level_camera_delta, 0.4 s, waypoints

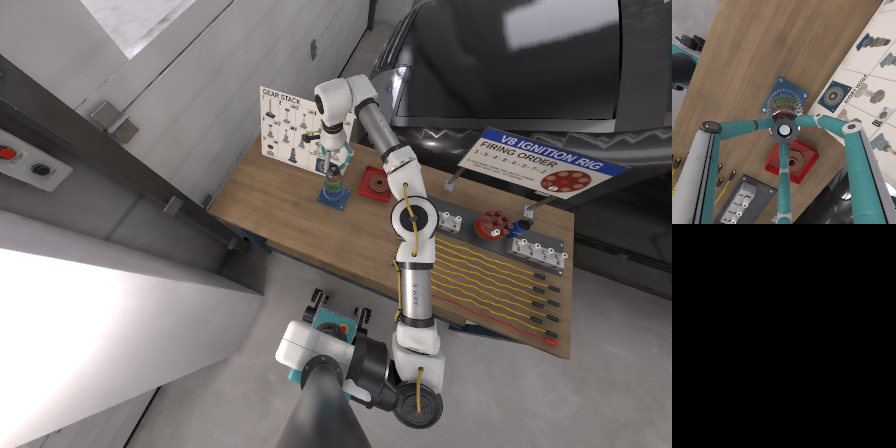R -11 702 490, 0 100 0, 36 0 93, 35, tips 0 -23 198, 22 12 199, -20 12 198. Camera 927, 0 93 36, 100 0 0

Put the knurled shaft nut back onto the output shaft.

R500500500500592500485t500519494i472485489m526483489
